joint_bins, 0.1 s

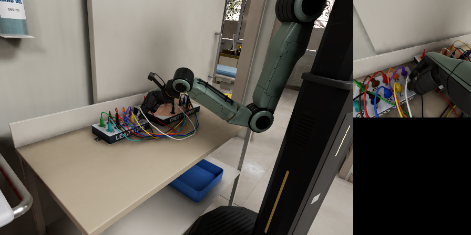R joints -65 1 119 -35 -87 92, 392 410 64, 19 52 -84, 92 -40 -4, 0, tips 18 43 148, 24 67 150, 8 54 76, -13 52 68. Torso joints 608. Base. Camera -378 748 424, 76 -51 -40, -52 -85 9

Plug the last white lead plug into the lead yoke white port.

128 128 128 128 128 127 0 127 122 130 128 133 130 128 128 128 128 128 128 128 128 128 128
